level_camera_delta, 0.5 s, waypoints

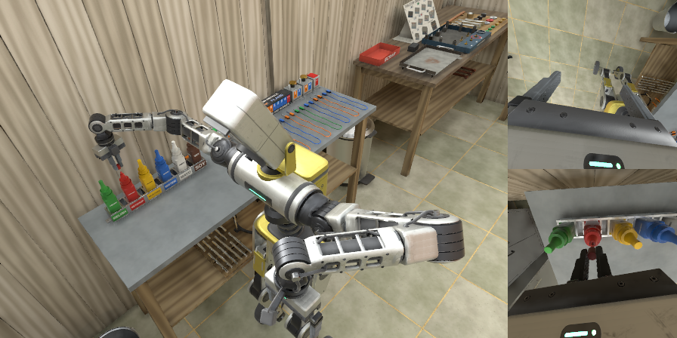R -644 860 1077, 0 100 0, 60 0 80, 14. L 19 734 358, 0 100 0, -67 0 74, 110. Base. Camera 1095, -6 65 76, 100 9 0

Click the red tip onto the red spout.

R500508501500500500486 L500500500 B500500500
